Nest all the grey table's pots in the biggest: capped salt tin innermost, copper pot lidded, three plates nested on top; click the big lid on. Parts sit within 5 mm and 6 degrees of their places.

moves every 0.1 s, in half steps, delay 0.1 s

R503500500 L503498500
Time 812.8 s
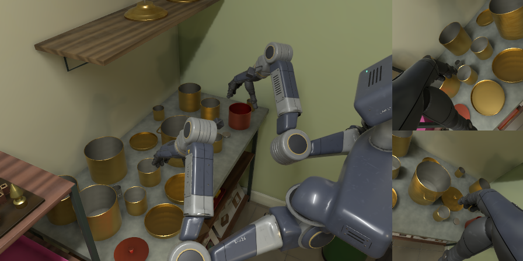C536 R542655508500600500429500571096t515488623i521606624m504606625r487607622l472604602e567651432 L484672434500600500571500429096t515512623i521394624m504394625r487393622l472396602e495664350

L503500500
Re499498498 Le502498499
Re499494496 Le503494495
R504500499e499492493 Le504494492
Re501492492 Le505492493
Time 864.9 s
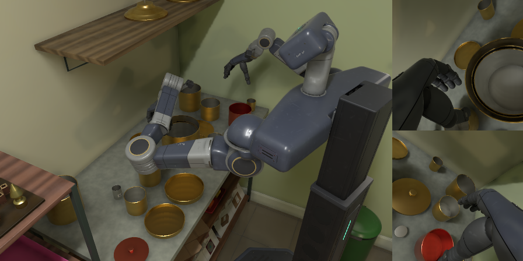C536 R546674587500600500418500557096t515488623i521606624m504606625r487607622l472604602e633665563 L462692519508599489568486428047t515484624i521422625m504421625r487420622l472419610e460660428

L411510433500486500500e500512433
L409510434501486502500e504514441
L409510434501486502500e506512447
L411510433501486502500e507508451
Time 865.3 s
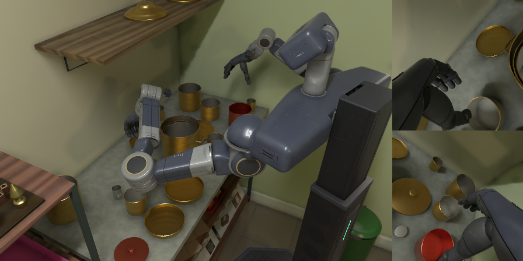C536 R546674587500600500418500557096t515488623i521606624m504606625r487607622l472604602e633665563 L439695503509599491577487437049t515485624i521421625m504421625r487420622l472419610e461663415

L411512433501486502500e508508458
L411512433501486502500e508508465
L412510434501486502500e508506471
L412510434501486502500e505502478
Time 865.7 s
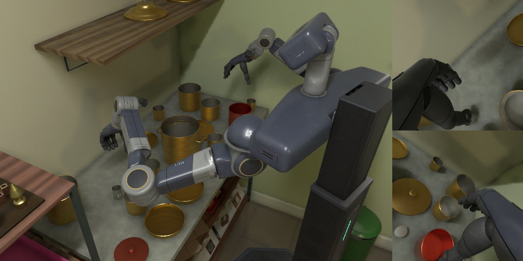C536 R546674587500600500418500557096t515488623i521606624m504606625r487607622l472604602e633665563 L421698490510599493582488444049t515485624i521421625m504421625r487420622l472419610e463664406

L412510434501486502500e503500485
L411510433501486502500e501496492
L412510434501486502500
L412510434501486502500
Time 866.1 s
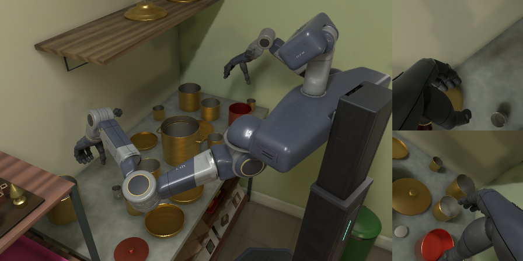C536 R546674587500600500418500557096t515488623i521606624m504606625r487607622l472604602e633665563 L401700475511599495588488453049t515485624i521421625m504421625r487420622l472419610e463664403

L412510434501486502500
L415510438501486502500
L432508450500488503500e490480523
L450504463500492503500e492482522
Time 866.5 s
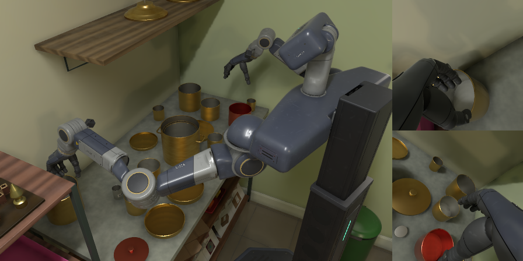C536 R546674587500600500418500557096t515488623i521606624m504606625r487607622l472604602e633665563 L382703462511599497592488463049t515485624i521421625m504421625r487420622l472419610e462662407

L474500480
hold
hold
L504498499
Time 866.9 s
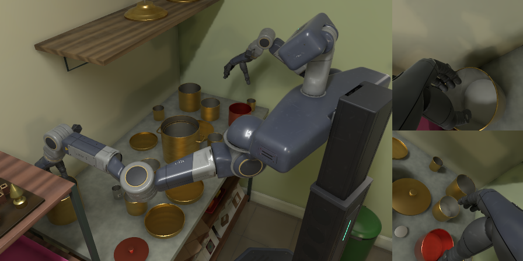C536 R546674586500600500418500557096t515488623i521606624m504606625r487607622l472604602e633665563 L377704458510599497593489465049t515485624i521421625m504421625r487420622l472419610e461661409

L504502499
L503522500
L503544500498498501500
L503564500
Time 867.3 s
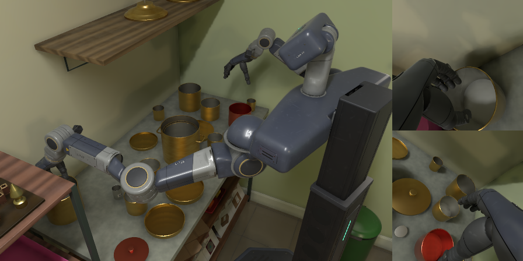C536 R546674586500600500418500557096t515488623i521606624m504606625r487607622l472604602e633665563 L377707458510599497593489465049t515485624i521421625m504421625r487420622l472419610e462663408

L503572500
L503566500
L503550500
L503526498
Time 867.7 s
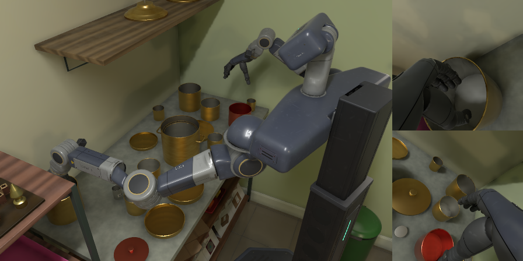C536 R546674587500600500418500557096t515488623i521606624m504606625r487607622l472604602e633665563 L377722458510599496593489466049t515485624i521421625m504421625r487420622l472419610e463670410

hold
hold
hold
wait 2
L503498500
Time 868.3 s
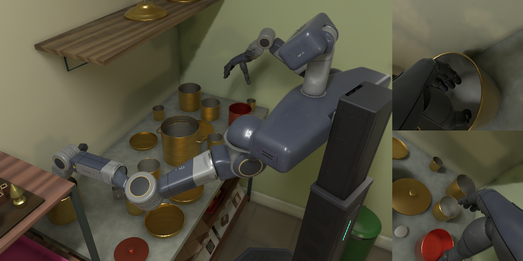C536 R546674587500600500418500557096t515488623i521606624m504606625r487607622l472604602e633665563 L377724458510599496593490466049t515485624i521421625m504421625r487420622l472419610e463671410

hold
L504498502
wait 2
L502498499
Lt497518500i500487500m500485500r500484500
Lt496519500m500483501r500483500
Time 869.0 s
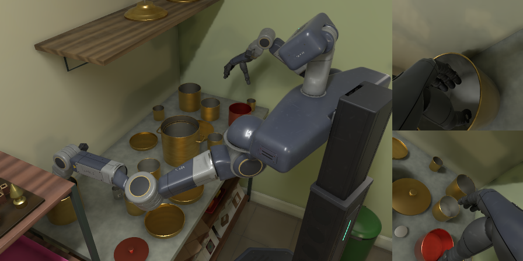C536 R546674587500600500418500557096t515488623i521606624m504606625r487607622l472604602e633665563 L377724458510599496593489466050t515486624i521421625m504421625r487420622l472419610e463671410

Lt496524497i501483498m500482500r499483499
Lt497522495i502483497m500482499r499483497
Lt497522493i502483496m500482497r498483496
Lt498524491i502483495m500482497r499483494
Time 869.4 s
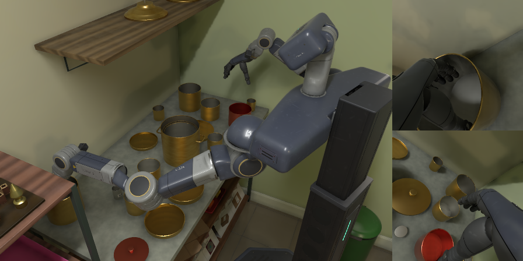C536 R546674587500600500418500557096t515488623i521606624m504606625r487607622l472604602e633665563 L377724459510599496593490466090t510504624i522398623m504401627r487396621l472419610e463671410

Lt500527488i501484493m500482496r498483493
Lt502528488i501484492m500482495r498483493
L502496499t504532486i501484492m500482494r496484493
Lt507535484i501484491m500482493r496484492
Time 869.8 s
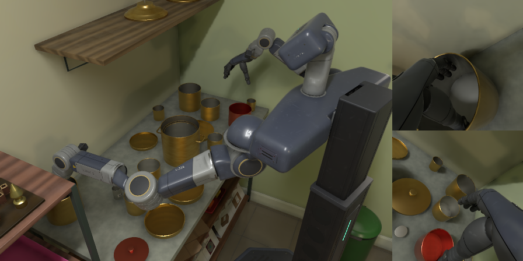C536 R546674587500600500418500557096t515488623i521606624m504606625r487607622l472604602e633665563 L377724458511599496593489466096t506500625i523387620m504388626r487388619l472419610e463671410

Lt510536484i502484491m500482493r495484492
hold
hold
L503488500
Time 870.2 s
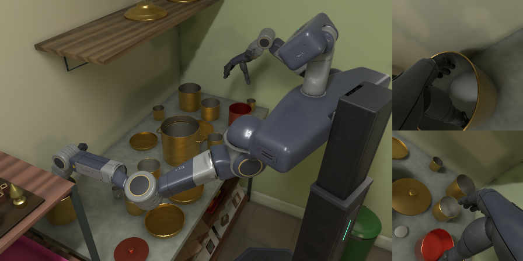C536 R546674586500600500418500557096t515488623i521606624m504606625r487607622l472604602e633665563 L377724458511599496593489466096t509496626i523383618m504382625r486384618l472419610e463671410

L502480499501502502500
L499472498
L500474497
L503478498e499488498
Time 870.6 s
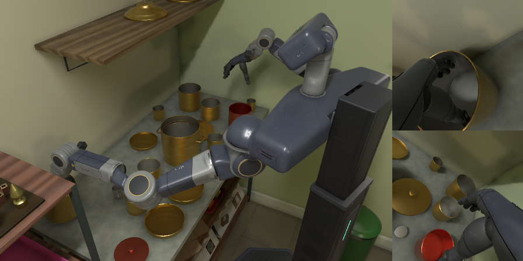C536 R546674586500600500418500557096t515488623i521606624m504606625r487607622l472604602e633665563 L377721458510599496593489465096t511495627i523382618m504381625r486383618l472419610e463669410

Le499490498
hold
L503496500
L504492502
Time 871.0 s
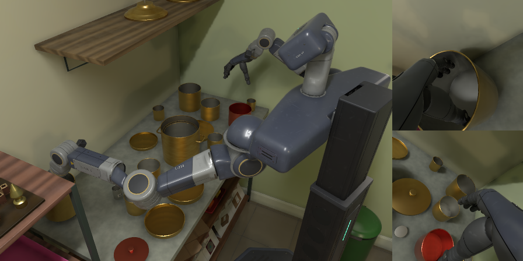C536 R546674586500600500418500557096t515488623i521606624m504606625r487607622l472604602e633665563 L377720458510599496593489465096t511495627i523382618m504381625r486383618l472419610e463668409

L519484511500504503500
L535470521500506503500
L554458536500508500500
L569446548500512500500e502490480
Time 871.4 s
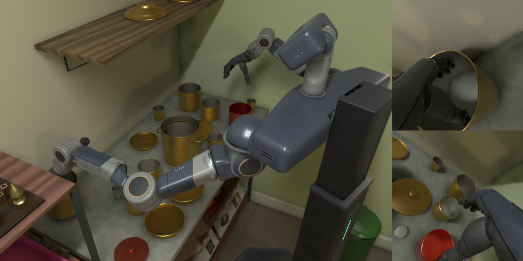C536 R546674586500600500418500557096t515488623i521606624m504606625r487607622l472604602e633665563 L381716462509599496592490462096t511495627i523382618m504381625r486383618l472419610e464669406

L579442555500514500500e500486484
L582442555499514498500e498484494
L584444558499514498500e496482501
L586446560500514500500e493484508
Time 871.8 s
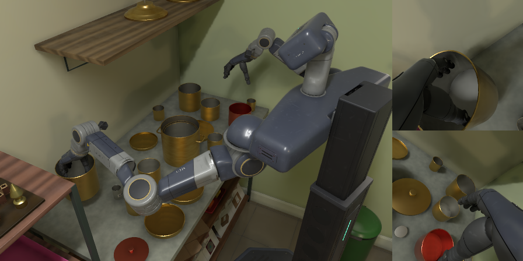C536 R546674586500600500418500557096t515488623i521606624m504606625r487607622l472604602e633665563 L398705473509599494588489453096t511495627i523382618m504381625r486383618l472419610e464666402

L586448560500514500500e493484513
L586450560499514498500e490482523
L586450560499514498500e488478530
L586450560500514500500e488474533
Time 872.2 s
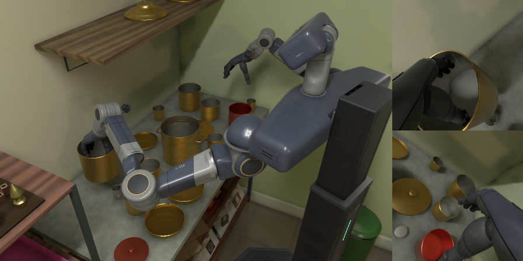C536 R546674587500600500418500557096t515488623i521606624m504606625r487607622l472604602e633665563 L417694486509599492582488444096t511495627i523382618m504381625r486383618l472419610e462662406

L586450560500514500500e488474540
L586448560500514500500e489474547
L586450560499514498500e490470552
L586454560499514498500e492472557
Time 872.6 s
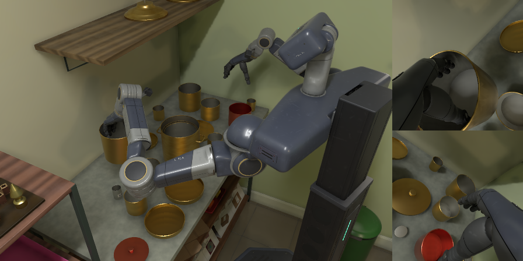C536 R546674587500600500418500557096t515488623i521606624m504606625r487607622l472604602e633665563 L435684500508599491576488436096t511495627i523381618m504381625r486383618l472419610e460656415

L587462561500514500500e495472561
L590472561498514501500e497476561
L591484563498514501500e502484570
L592492565500514500500e506488572
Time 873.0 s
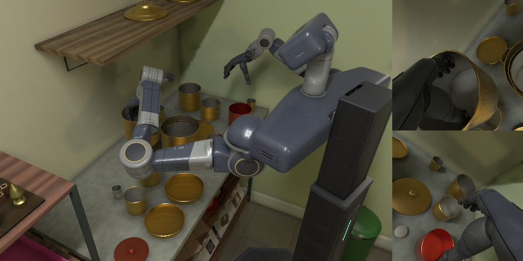C536 R546674587500600500418500557096t515488623i521606624m504606625r487607622l472604602e633665563 L454678513507599489568487428096t511495627i523381618m504381625r486383618l472419610e459651429

L594496563499514498500e509488572
L593496562500514500500e514490576
L586496560500514500500e520494576
L578498553500512500500e522494569
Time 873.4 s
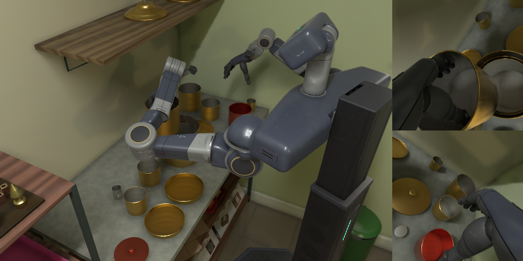C536 R546674587500600500418500557096t515488623i521606624m504606625r487607622l472604602e633665563 L475678528507599487560486421096t511495627i523381618m504381625r486383618l472419610e463649445

L558506538500510500500e516500546
L536512523502508499500e510504525
L515508509
hold
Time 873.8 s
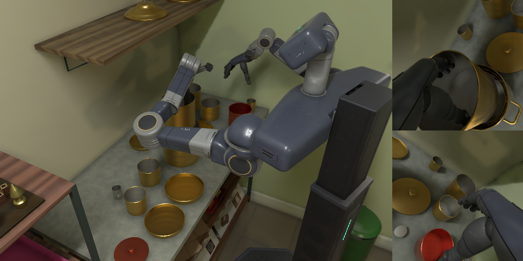C536 R547674587500600500418500557096t515488623i521606624m504606625r487607622l472604602e633665563 L486680536506599487554485417096t511495627i523381618m504381625r486383618l472419610e465649452

L499494496501500502500
hold
L500498497
L500512497
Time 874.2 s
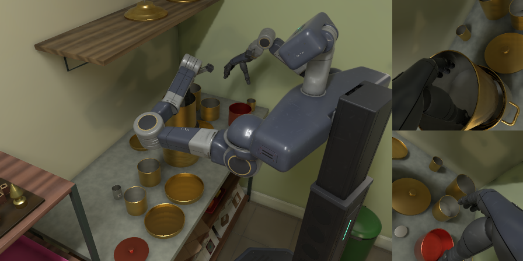C536 R547674587500600500418500557096t515488623i521606624m504606625r487607622l472604602e633665563 L486680536506599487554486417096t511495627i523381618m504381625r486383618l472419610e465649452

L499528496
L498540494501500502500
L498544494
L499538496
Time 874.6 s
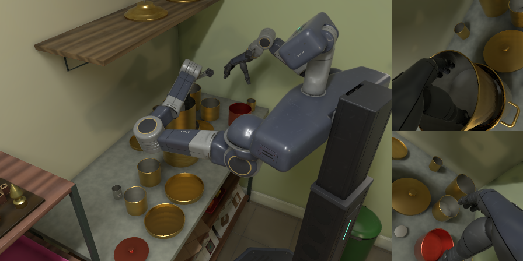C536 R546674587500600500418500557096t515488623i521606624m504606625r487607622l472604602e633665563 L485688535506599487555486417096t511495627i523381618m504381625r486383618l472419610e465655450

L500528497e499510496
L500514497
L500500497
hold
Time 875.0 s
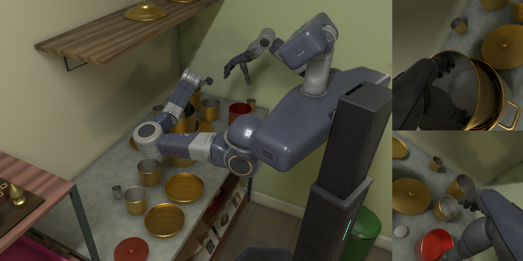C536 R547674587500600500418500557096t515488623i521606624m504606625r487607622l472604602e633665563 L485694535506599487554486417096t511495627i523381618m504381625r486383618l472419610e464656450

hold
hold
hold
L500496497
L499496496
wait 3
L502512499
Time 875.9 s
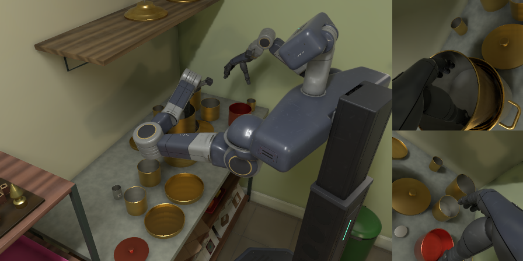C536 R546674587500600500418500557096t515488623i521606624m504606625r487607622l472604602e633665563 L485694535506599487555486417096t511495627i523381618m504381625r486383618l472419610e464656449

L502532499
L500550497
L499562498
L499568498e504534492
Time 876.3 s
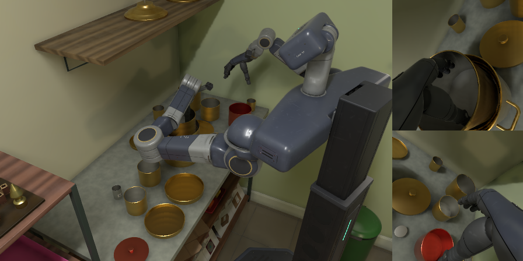C536 R547674587500600500418500557096t515488623i521606624m504606625r487607622l472604602e633665563 L485703535506599487555486417096t511495627i523381618m504381625r486383618l472419610e465663448

L500568497e504530492
L500558497e505528493
L500544497e505524496
L500530497e504516499
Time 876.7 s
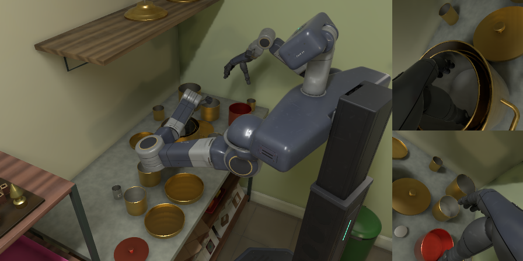C536 R546674587500600500418500557096t515488623i521606624m504606625r487607622l472604602e633665563 L485717535506599487554486417096t511495627i523381618m504381625r486383618l472419610e466669447

L502520499e503510500
L502506499
hold
L500496497
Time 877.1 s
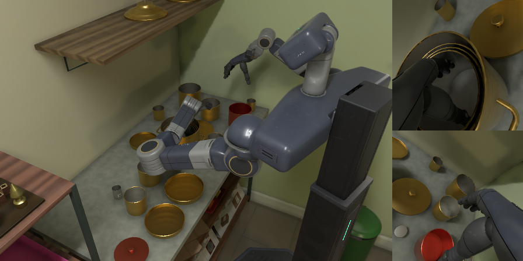C536 R546674587500600500418500557096t515488623i521606624m504606625r487607622l472604602e633665563 L485722535506599487555486417096t511495627i523381618m504381625r486383618l472419610e466671446

hold
Lt504520495i499507503m500509500r501508503l500502500
L498496501t504502498i498531508m500525501r501522504l500503500
L497496505i498530507
L498496504i499523504r501515501
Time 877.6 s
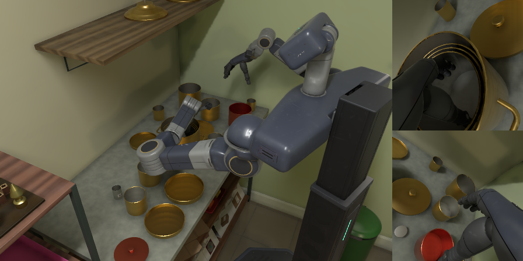C536 R547674587500600500418500557096t515488623i521606624m504606625r487607622l472604602e633665563 L485721536505599488555487417085t514500625i522401624m504400626r487399621l472421610e466670447

Li500514501m500511500r501512500
L500476497t500499498i500512500m500512500r500512500
L502448493t500498498m500512500r500512500
L504418492t500492499m500511499r500510500e492460506
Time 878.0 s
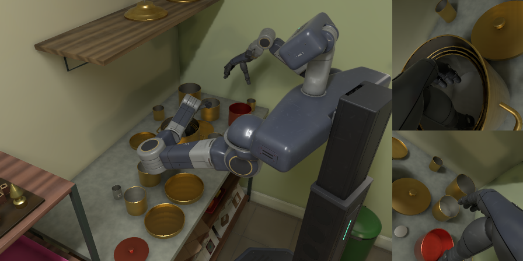C536 R546674587500600500418500557096t515488623i521606624m504606625r487607622l472604602e633665563 L484716536505599487555487417061t515495625i521423626m504417626r487417622l472422610e466668447

L502400493t500489500m500505500r500505500e492448509
L498392491t500494500m500501500r500503500e492446506
L490396485t501486499i500509499m500505500e493450501
L467418462503502500500t500498500i500501500m500502500e484464464
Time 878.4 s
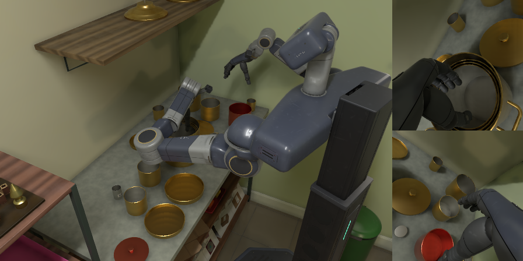C536 R547674587500600500418500557096t515488623i521606624m504606625r487607622l472604602e633665563 L484696535505599488555487417048t515486624i521424625m504422625r488423622l472422610e464657448

L444442440507504502500t500492499i500503499m500503499r500501500
L430458425508506504500t499502500i500496500m500499500
L426464423507506502500
L426466426507506502500e492504407
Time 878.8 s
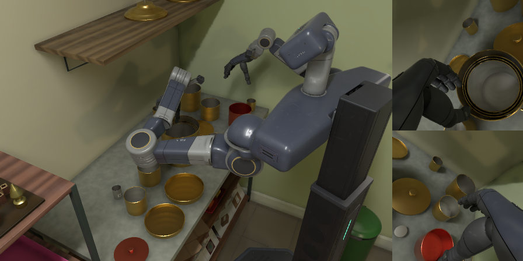C536 R547674587500600500418500557096t515488623i521606624m504606625r487607622l472604602e633665563 L471684522503600492552492415040t515480624i521426625m504425625r488424622l472422610e460656430

L429466426507506502500
L429466426507506502500
L430468428507506502500
L443472441505504503500e509504447
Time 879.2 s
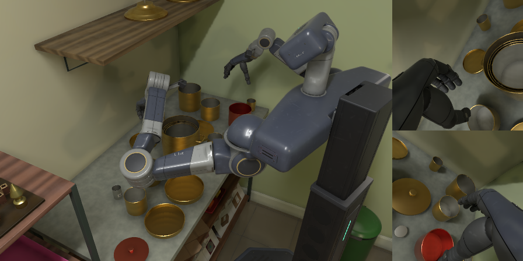C536 R547674587500600500418500557096t515488623i521606624m504606625r487607622l472604602e633665563 L455676506501600498548498412043t515482624i521425625m504424625r488424622l472422610e460658411

L458480457504504502500e507498461
L479488476e503500482
hold
hold
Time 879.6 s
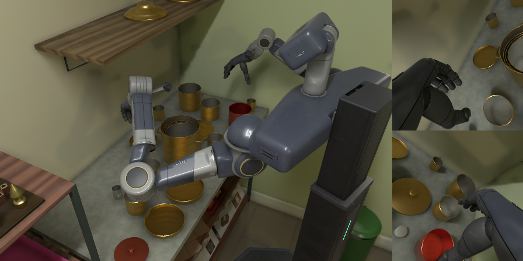C536 R546674586500600500418500557096t515488623i521606624m504606625r487607622l472604602e633665563 L447673498500600501546500411043t515482624i521425625m504424625r488424622l472422610e461658406

hold
hold
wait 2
L503500500
hold
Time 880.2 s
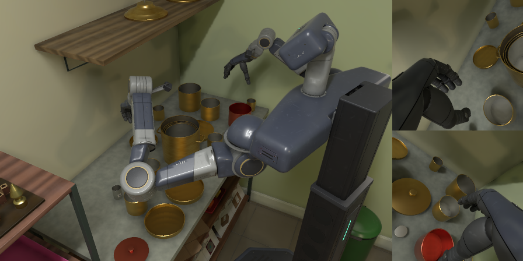C536 R546674587500600500418500557096t515488623i521606624m504606625r487607622l472604602e633665563 L447673499500600500546500411043t515482624i521425625m504424625r488424622l472422610e461658406

hold
hold
B500499503
B500496513
B501491528
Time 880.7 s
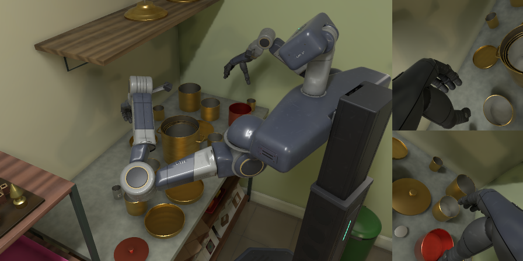C536 R546674586500600500417500556096t515488623i521606624m504606625r487607622l472604602e632665564 L447673498500600500547500412043t515482624i521425625m504424625r488424622l472422610e462658405

B502487542
B503483553
B503481562
B503479568
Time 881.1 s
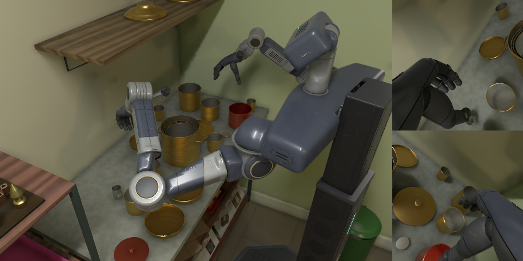C536 R530674584500600500410500544096t515488623i521606624m504606625r487607622l472604602e616665575 L445673483500600500559500419043t515482624i521425625m504424625r488424622l472422610e474658391

B503478571
B504478571
B504479568
B503481562
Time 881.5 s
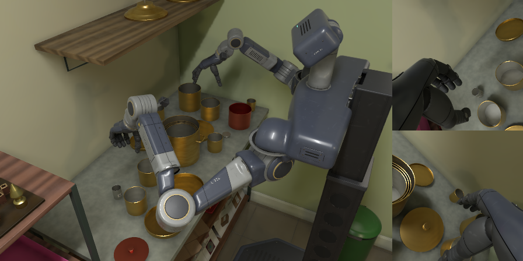C536 R507674576500600500403500524096t515488623i521606624m504606625r487607622l472604602e593665586 L445673459500600500575500434043t515482624i521425625m504424625r488424622l472422610e494658376

B502484553
B502487541
B501491528
B500496513
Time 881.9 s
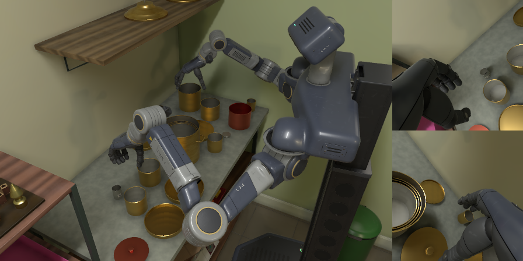C536 R492674568500600500400500509096t515488623i521606624m504606625r487607622l472604602e578665590 L448673443500600500584500445043t515482624i521425625m504424625r488424622l472422610e507658369

hold
hold
hold
hold
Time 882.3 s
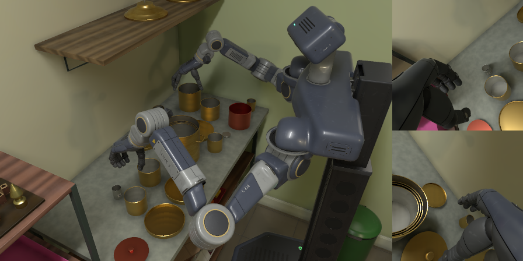C536 R491674567500600500400500508096t515488623i521606624m504606625r487607622l472604602e577665590 L449673442500600500584500446043t515482624i521425625m504424625r488424622l472422610e508658369

hold
R503508523500506500500t500505501i500495501m500494500r500494500l500496502
R502518547499510498500t500512501i500488501m500488500r500488500l500491505
R502528570498516497500t500512501i500487501m500488500r500488500
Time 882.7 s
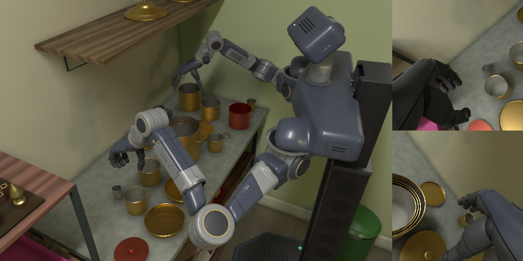C536 R491676572501600500401501511091t515494624i521599626m504600625r488600622l472600605e579666591 L449673442500600500584500446043t515482624i521425625m504424625r488424622l472422610e508658369

R501536588499520496500t500513500i500489500m500488500r500488500l501494503
R502540596500522497500t500512500i500489500m500488500r500488500l501491503e518512501
R502538596500522497500t500512500i500489500m500488500r500488500l500490502e517506502
R502536596499522498500t500512500i500489500m500488500r500488500l500489501e508504501
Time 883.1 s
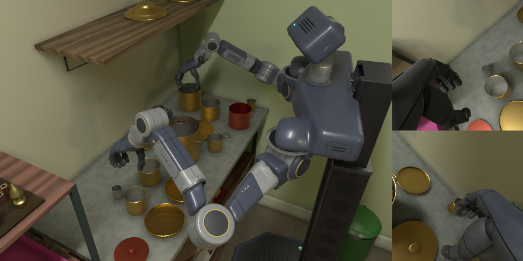C536 R491685595504600498404504529056t515511624i521582626m504583625r488583622l472586609e583669591 L449673442500600500584500446043t515482624i521425625m504424625r488424622l472422610e508658369

R502538596500522497500t500511500i500490500m500489500r500490500l500488500e502504499
R501538594499522496500t500509499i500495499m500498499r500495500l500493500e496502498
R501538594500522497500t500499500i500497500m500498500r500497500l500497500e489498499
R501538594500522497500t500503500i500497500m500498500l500498500e486496498
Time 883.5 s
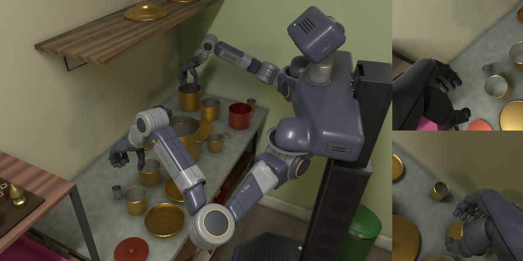C536 R491693614506600496410507543041t515520624i521575625m504577625r488575622l472578609e582669591 L449673442500600500584500446043t515482624i521425625m504424625r488424622l472422610e508658369

R501536594500522497500t501516497i500490498m500493499e478492497
R501536594500522497500t500503500i500498500m500499500r500499500e469488496
R501534588500520497500t500496500i500502500m500500501e465484495
R500528571500516497500i500505501m500501501
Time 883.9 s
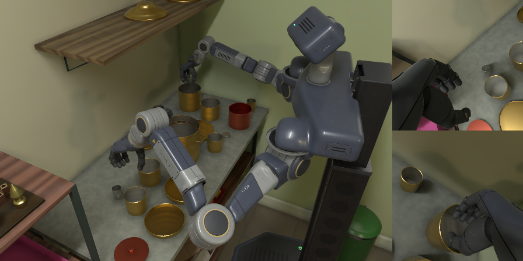C536 R491702635508599494418510557033t515524624i521571625m504573625r488574622l472576609e577667590 L449673442500600500584500446043t515482624i521425625m504424625r488424622l472422610e508658369

R500518551500512500500
R500508526
R502500506503502500500
hold
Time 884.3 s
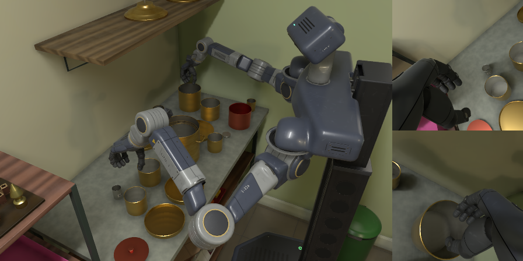C536 R491705642508599493422511561038t515520624i521573625m504573626r488574622l472576609e573665589 L449673442500600500584500446043t515482624i521425625m504424625r488424622l472422610e508658369

hold
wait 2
R500498497
R499498498
hold
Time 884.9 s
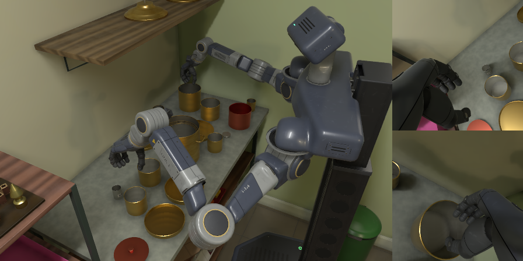C536 R491705642508599494422510561038t515520624i521573625m504573626r488574622l472576609e573665589 L449673442500600500584500446043t515482624i521425625m504424625r488424622l472422610e508658369

R500496497
hold
hold
R503520498
